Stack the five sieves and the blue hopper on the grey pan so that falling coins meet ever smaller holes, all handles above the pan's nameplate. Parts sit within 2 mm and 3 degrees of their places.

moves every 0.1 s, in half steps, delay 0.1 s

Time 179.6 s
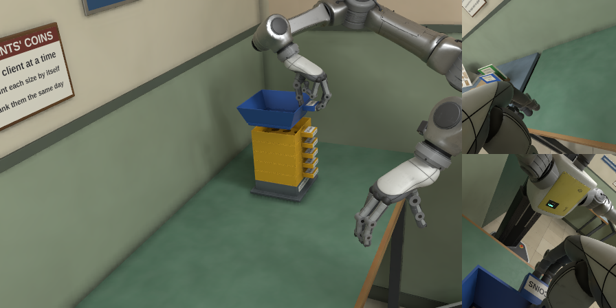C526 R540628579494600500588506453034t514525634i526575635m507575635r489546560e586574636 L558643444500600500598500522104t509510633i525388635m506387635r489387631e634619380

R517518511501502511500t505543482
R511514508t505543482
R506510504499500503500t505543482
R504508500t505543482
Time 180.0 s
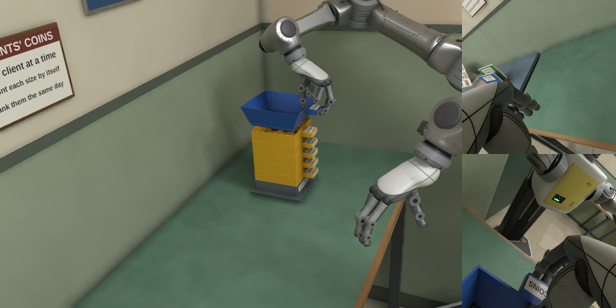C526 R542632581488599501587511452034t514525634i526575635m507575635r489546560e590575641 L558643444500600500598500522104t509510633i525388635m506387635r489387631e634619380

R507506501t505543482
R508504503t505543482
R510500502t505543482
R510498502t505543482
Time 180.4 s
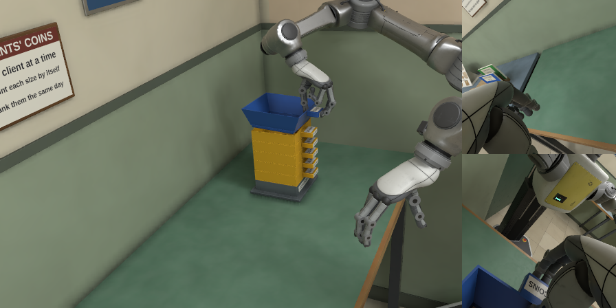C526 R543634581488599500587511452034t514525634i526575635m507575635r489546560e591576642 L558643444500600500598500522104t509510633i525388635m506387635r489387631e634619380

R507498501t505543482
R504500500501500497500t505543482
R499502498504500494500t505543482
R496502497504500491500t505543482
